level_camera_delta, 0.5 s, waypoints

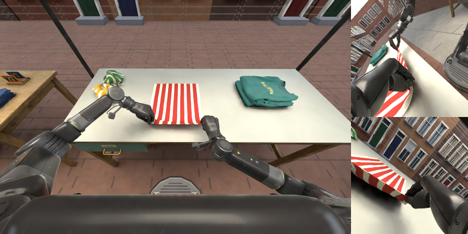R 157 564 367, -5 81 59, -7 -59 80, 0, tips 15 42 125, 21 51 126, 5 49 126, -13 47 122, -28 49 109. L -152 564 368, 18 98 -3, -97 18 17, 0, tips 10 -42 124, 21 -48 125, 0 -54 128, -12 -46 121, -27 -49 110. Base. Head 0 54. Camera 1447, 0 81 58, 100 0 0

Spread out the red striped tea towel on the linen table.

R500512494500500500500t504532483i499481491m500490495r500501500l500500500 L500512495501506503500t508468484i498517491m504514492r500498501l500500500 B500500500 E499500
